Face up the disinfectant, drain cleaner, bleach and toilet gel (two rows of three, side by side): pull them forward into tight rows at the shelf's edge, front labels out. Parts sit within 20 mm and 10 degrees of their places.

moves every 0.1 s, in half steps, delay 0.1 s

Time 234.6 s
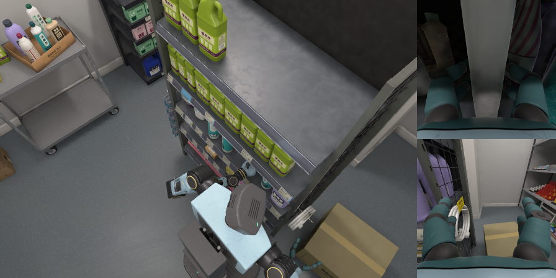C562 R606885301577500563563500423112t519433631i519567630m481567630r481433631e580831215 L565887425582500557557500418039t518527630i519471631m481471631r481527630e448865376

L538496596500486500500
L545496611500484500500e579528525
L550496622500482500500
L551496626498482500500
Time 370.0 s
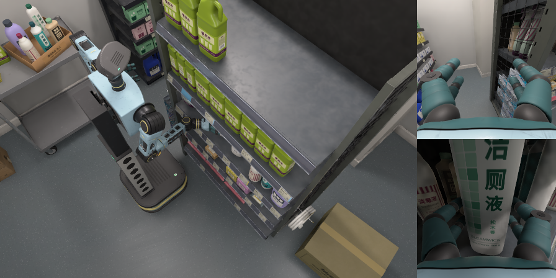C562 R512888483600500498498500400075t519454631i519546631m481546631r481455631e405872430 L369885584595500532532500405088t518552631i519448631m481448631r481552631e307811580

Rt500495500i500505500m500505500r500494500
hold
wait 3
R485500497500496500500
R467500497500488498500
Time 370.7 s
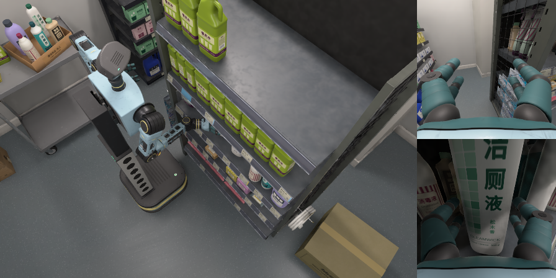C562 R512888483600501498498500400089t519447631i519552631m481553631r481447631e405872430 L369885584595500532532500405088t518552631i519448631m481448631r481552631e307811580

R446500495500478498500
R436500497500470500500
R433500504500462500500
R437500511502456500500
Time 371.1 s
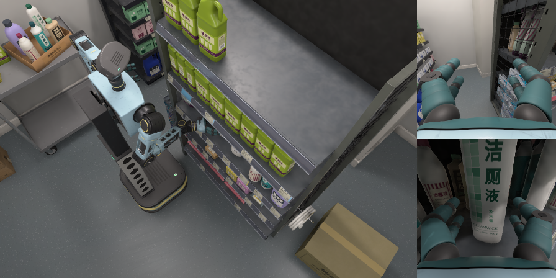C562 R503888483599500510510500401089t519447631i519552631m481553631r481447631e401869423 L369885584595500532532500405088t518552631i519448631m481448631r481552631e307811580

R443500520502452500500
R450500525500450500500
R455502528500448500500
R459500531500448500500
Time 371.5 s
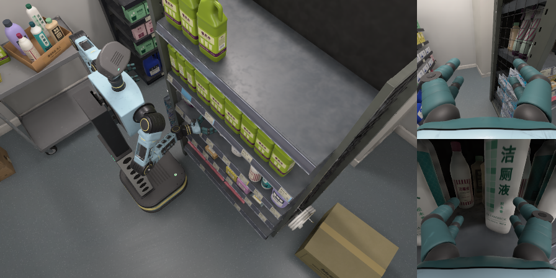C562 R494887487594500535535500406089t519447631i519552631m481553631r481447631e402865408 L369885584595500532532500405088t518552631i519448631m481448631r481552631e307811580

R461502530500448500500
R463500530500448500500i500501500
R465500530500448500500
R465500530500450500500
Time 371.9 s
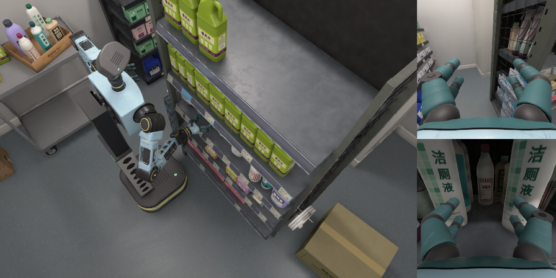C562 R487887493580500560560500420089t519447631i519553631m481553631r481447631e411861397 L369885584595500532532500405088t518552631i519448631m481448631r481552631e307811580

R465500528500450500500
R465502528500450500500
R468500525500454500500
R472500522500460500500
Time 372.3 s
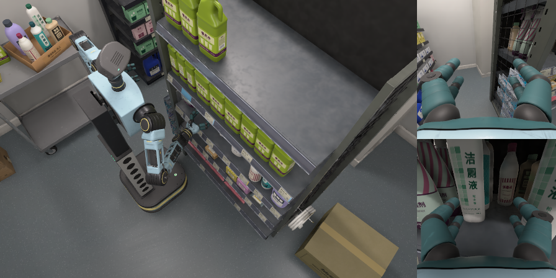C562 R481888498561500579579500439090t519447631i519553631m481553631r481447631e425856389 L369885583595500532532500405088t518552631i519448631m481448631r481552631e307811580

R479500517500468500500
R484500511500474500500
R491500506
hold
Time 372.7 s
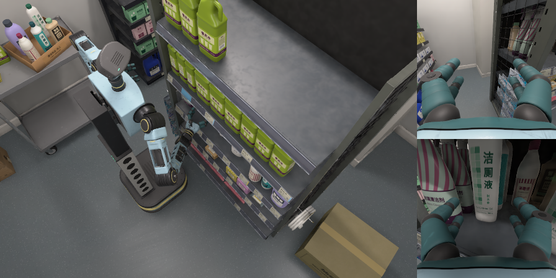C562 R477888501546500589589500454090t519447631i519553631m481553631r481447631e437852386 L369885584595500532532500405088t518552631i519448631m481448631r481552631e307811580

R498500500
R498500500500498500500
hold
hold
R506500511
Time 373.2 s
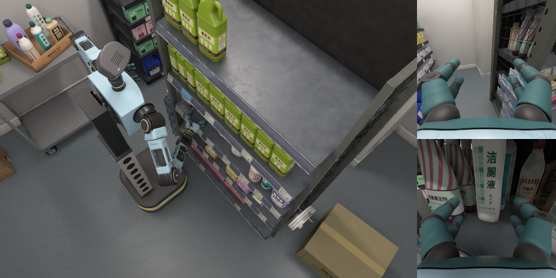C562 R477888502544500590590500456090t519447631i519553631m481553631r481447631e440851386 L369885583595500532532500405088t518552631i519448631m481448631r481552631e307811580

R515500525500502500500
R526498546500506500500
R533500563500508500500
R538498576500508500500
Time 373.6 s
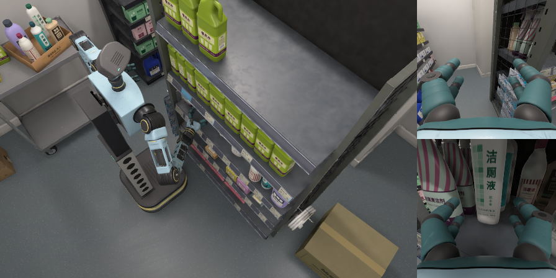C562 R479888505545500589589500455090t519447631i519553631m481553631r481447631e439854389 L369885583595500532532500405088t519552631i519448631m481448631r481552631e307811580

R541498581500508500500
R538498576500508500500
R534500566
R527500552498504500500
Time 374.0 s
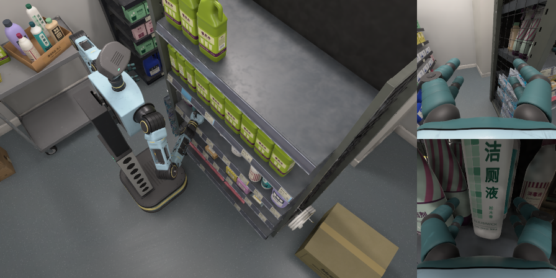C562 R485887517549499587587500451090t519447631i519553631m481553631r481447631e435864400 L369885584595500533533500405088t518552631i519448631m481448631r481552631e307811580

R520500539498504500500
R513498524
hold
hold
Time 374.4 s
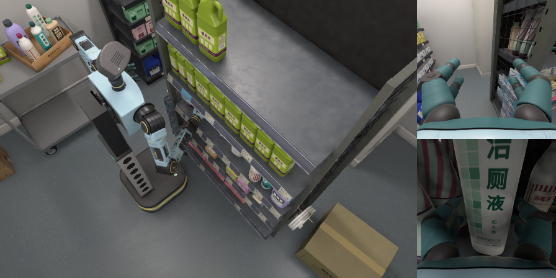C562 R489888525551500586586500449090t519447631i519553631m481553631r481447631e433869409 L369885584595500533533500405088t519552631i519448631m481448631r481552631e307811580

Rt500507501i500494500m500495500r500505500
Rt500513501i500488500m500489500r500511500
Rt500512500r500511500
Rt500510500i500489500m500489500r500511500
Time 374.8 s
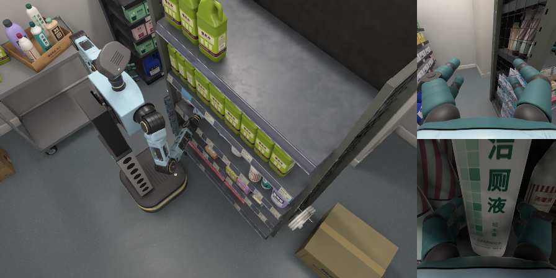C562 R489887526551500586586500449079t519453632i519549631m481549632r481451631e432869410 L369885584595500532532500405088t519552631i519448631m481448631r481552631e307811580

R500500498t500511500i500501500m500502500r500511500
Rt500499500r500511500
Rt500504500i500491500m500491500r500506500
Rt500512498i500471497m500471497r500518497
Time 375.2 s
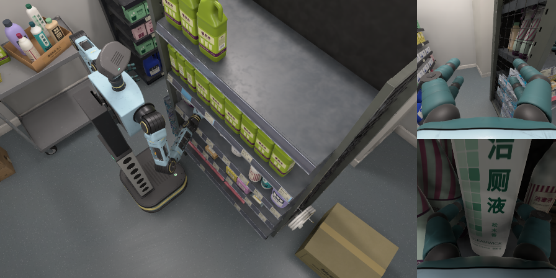C562 R489887526551500586586499449068t519462632i519546631m481547631r481461632e432869410 L369885584595500532532500405088t518552631i519448631m481448631r481552631e307811580

Rt500523495i500460492m500460492r500533491
Rt500525494i500460491m500461491r500538489
Ri500462491
R499496496
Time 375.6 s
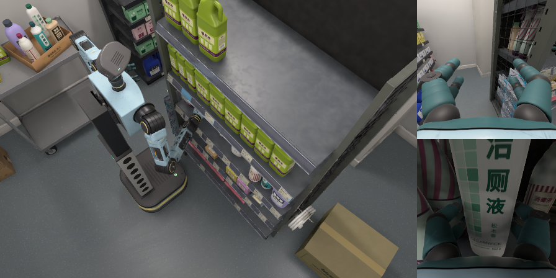C562 R489887526551500586586499449063t519463631i519542631m481542631r481462631e432869410 L369885584595500532532500405088t518552631i519448631m481448631r481552631e307811580

R499490496t499523495
hold
hold
hold
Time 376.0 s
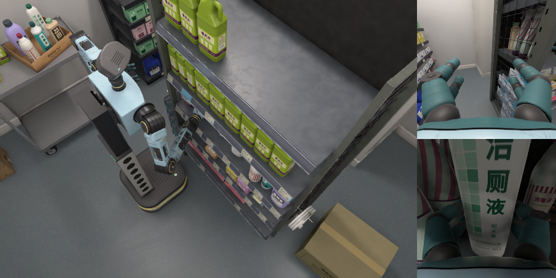C562 R489887525551500586586500449063t518462631i519542631m481542631r481462631e431869410 L369885584595500532532500405088t518552631i519448631m481448631r481552631e307811580

hold
hold
R488496492
R474496485
R454498477502498500500
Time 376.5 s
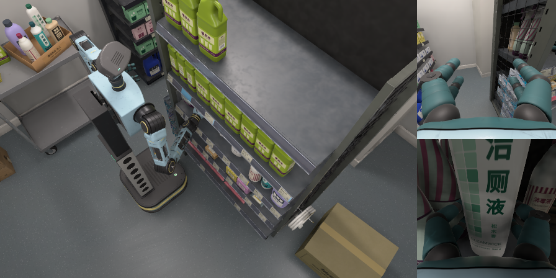C562 R488887525551500586586500449063t518462631i519542631m481542631r481462631e431869409 L369885584595500532532500405088t518552631i519448631m481448631r481552631e307811580

R439496470
R427496464502496500500
R423496463
R428496466500496500500
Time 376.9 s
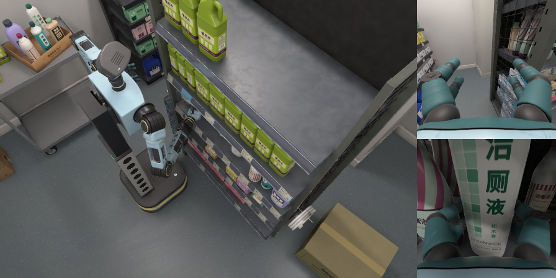C562 R479886521550500586586500450063t518462631i519542631m481542631r481462631e427867404 L369885584595500532532500405088t519552631i519448631m481448631r481552631e307811580

R437496470
R450498476
R461498479
R475504487
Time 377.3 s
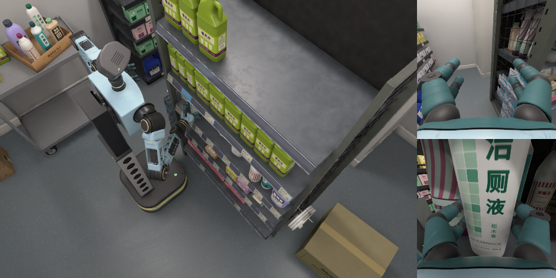C562 R469886516549500587587500451063t518462631i519542631m481542631r481462631e423864398 L369885584595500532532500405088t518552631i519448631m481448631r481552631e307811580

R488510492t500518497i500472496m500472496r500529494
R495510497t500506499i500490499m500490499r500510499
Rt500499500i500501500m500501500r500499500
Rt500497500i500503500m500503500r500497500
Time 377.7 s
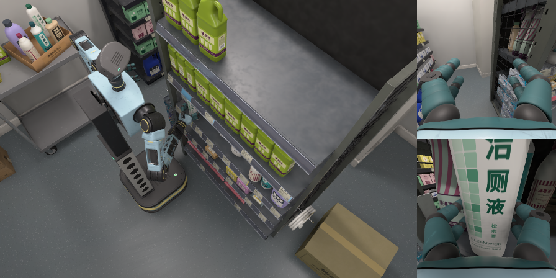C562 R467887515549499587587500451065t518461631i519543631m481543631r481461631e423863397 L369885584595500532532500405088t518552631i519448631m481448631r481552631e307811580

Rt500495500i500504500m500504500r500495500
Rt500485500i500512500m500512500r500486500
Rt500487500i500513500m500513500r500488500
Rt500492500i500507500m500507500r500492500
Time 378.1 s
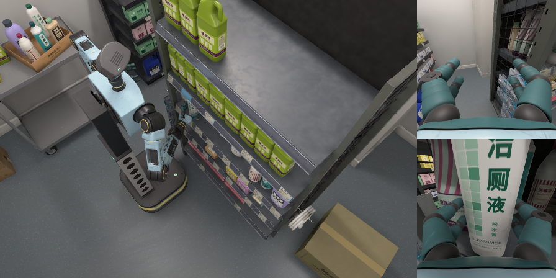C562 R467888515549500587587500451083t518451631i519550631m481551631r481453632e423863397 L369885584595500532532500405088t518552631i519448631m481448631r481552631e307811580

Rt500499500i500499500m500499500
Ri500497500
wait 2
Ri500499500
hold
L500498500
hold
L498498500
L498498500
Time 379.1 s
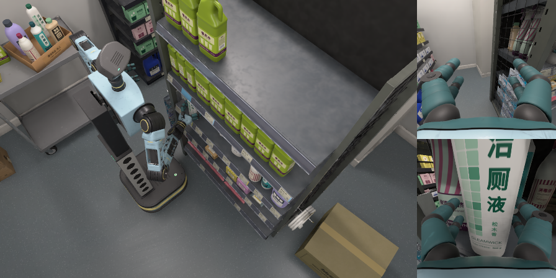C562 R467888515549500587587500451089t518447631i519552631m481553631r481448631e423863397 L369885584595500532532500405088t519552631i519448631m481448631r481552631e307811581

Le504498501
Le505496505
Re500500500 L500498498e512498510
L502498498e512500508
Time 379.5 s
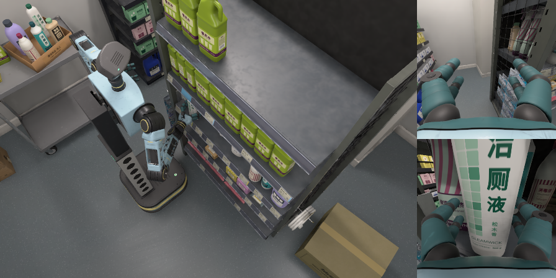C562 R467888515549500587587500451089t518447631i519552631m481553631r481448631e423863397 L368885584595500532532500405088t518552631i519448631m481448631r481552631e308811581

L503498495e512500508
L505498495e509500506
L503500495e507500503
Le504502501
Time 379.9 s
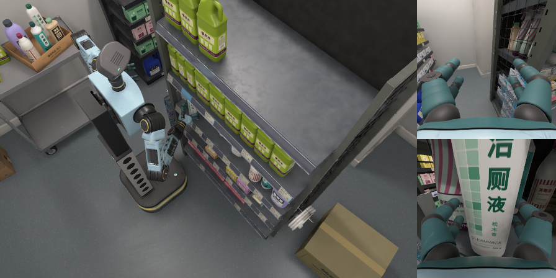C562 R467888515549500587587500451089t518447631i519552631m481553631r481448631e423863397 L368885584595500532532500405088t518552631i519448631m481448631r481552631e309811582

hold
hold
L502498498
hold
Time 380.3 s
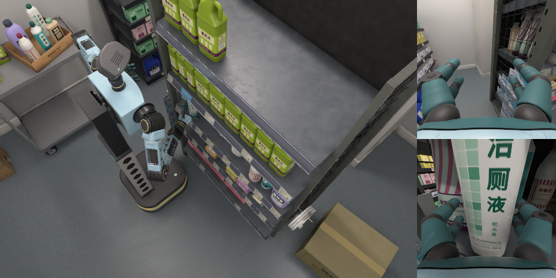C562 R467888515549500587587500451089t518447631i519552631m481553631r481448631e423863397 L369885584595500532532500405088t518552631i519448631m481448631r481552631e310811582

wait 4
L502500498
hold
hold
R499500496 L504500497500498500500
R495500485 L513500493500492500500
R490500471 L524498487500484500500
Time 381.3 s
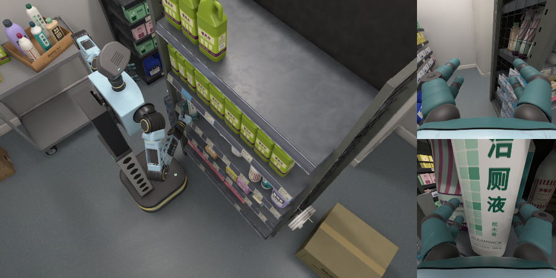C562 R467888515549500587587500451089t518447631i519552631m481553631r481448631e423863397 L369885583595500533533500405088t518552631i519448631m481448631r481552631e310811582

R480498451 L538498478500474500500
R472496434 L546498468500464500500
R461490420500502500500 L551498461500458500500
R454484414 L552496455500454500500e459574439
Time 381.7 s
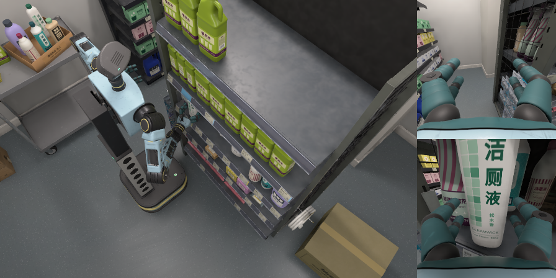C562 R464888509549500587587500451089t518447631i519552631m481553631r481448631e424858391 L374885581590500544544500410088t518552631i519448631m481448631r481552631e306815579

R450484416502504500500 L551494451500452500500e460586425
R454488424502504500500 L550492447500452500500
R461494439 L550488445498452500500
R470496453 L548484445498454500500r500499500
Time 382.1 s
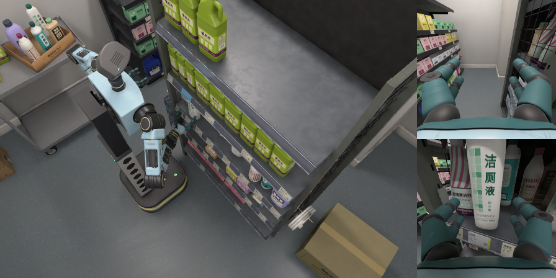C562 R456886496550500587587500450089t518447631i519552631m481553631r481448631e424848381 L381885574575499567567500425088t519552631i519448631m481448631r481552631e299828567

R482500471 L547478443498454500500t500495501i500506501m500507501r500493501
R491500486 L546478444498454500500t500498500i500502500m500501500r500498500
R497500495 L545476442500452500500t500495501i500508501m500508501r500492501
L547478439500452500500t500500499i500500499m500499499r500501499
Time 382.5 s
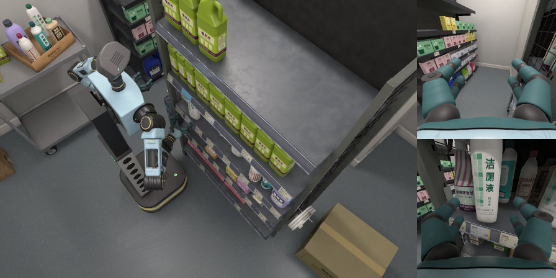C562 R453885490551500586586500449089t518447631i519552631m481553631r481448631e425843378 L388882566554500584584500446083t519550632i519450632m481451632r481549632e298845549

L545480431500452500500t500497500i500504500m500505500r500495500
L545484421498452500500t500501499i500498499m500499499r500501499
L546490405498454500500m500498500r500502500
L546494395500458500500
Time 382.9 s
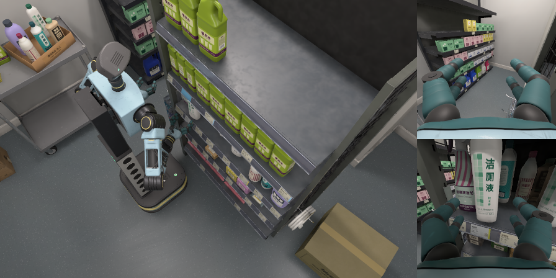C562 R452885489551500586586500449089t518447631i519552631m481553631r481448631e425843378 L394879555529500596596500471078t519548631i519453632m481454631r481546631e308860526

L545494393500466500500m500498500e599522367
L541496402500472500500e585502378
L534498419500480500500
L524500438500486500500e554496446
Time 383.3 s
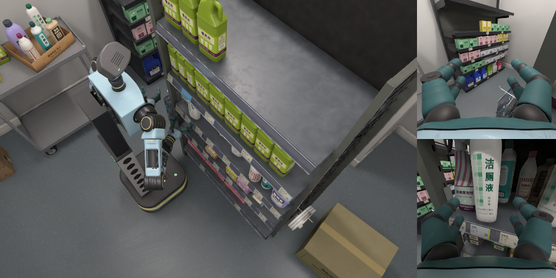C562 R453885489551500586586500449089t518447631i519552631m481553631r481448631e425843378 L401878539508500600600500492082t519549631i519451631m481451631r481548631e324866505

L515500462e534500477
hold
hold
hold
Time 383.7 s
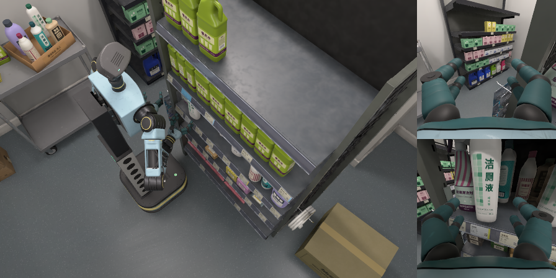C562 R453885489551500586586500449089t518447631i519552631m481553631r481448631e425843378 L404878531501499600600500499082t519549631i519451631m481451631r481549631e331865498

hold
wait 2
R499500504 L497502505
L497504507
hold
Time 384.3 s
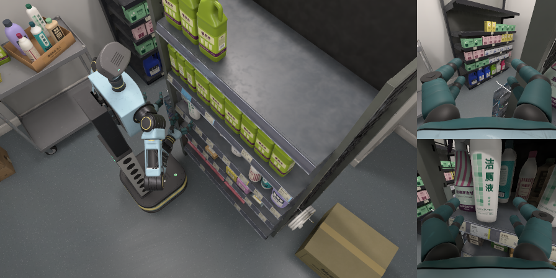C562 R453885489551500586586500449089t518447631i519552631m481553631r481448631e425843378 L404878531502500600600500498082t519549631i519451631m481451631r481549631e332865498

hold
hold
hold
B500497500
B499490500
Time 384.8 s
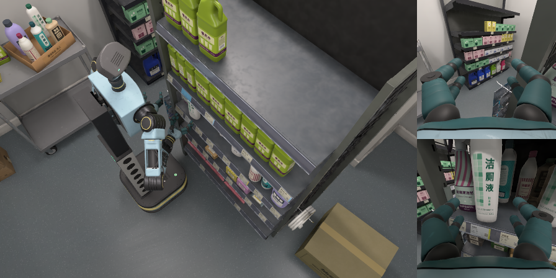C562 R453885489551500586586500449089t518447631i519552631m481553631r481448631e425844378 L404878531502500600600500498082t519549631i519451631m481451631r481549631e331865498

B498481500
L503498495 B498472500
B497464500
B496457499
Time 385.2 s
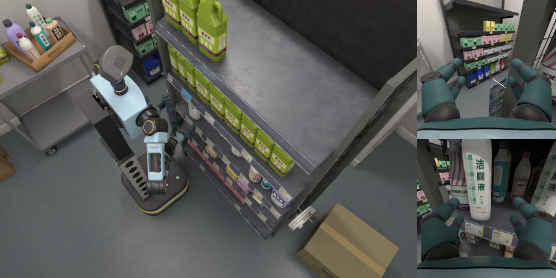C562 R457885482551500586586500449089t518447631i519552631m481553631r481448631e429844372 L409878524502500600600500498082t519549631i519451631m481451631r481549631e335865492

B496451499
B495446500
B495441500
B495438499
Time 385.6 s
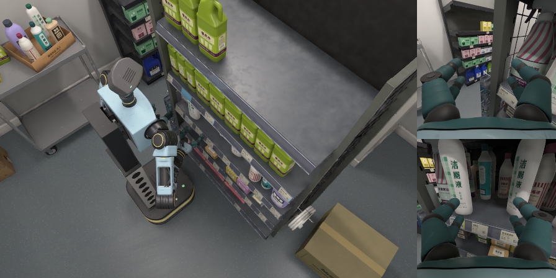C562 R470885464551500586586500449089t518447631i519552631m481553631r481448631e440844355 L421878505502500600600500498082t519549631i519451631m481451631r481549631e347865475

B495437499
B494437500
B494437500
B495439499
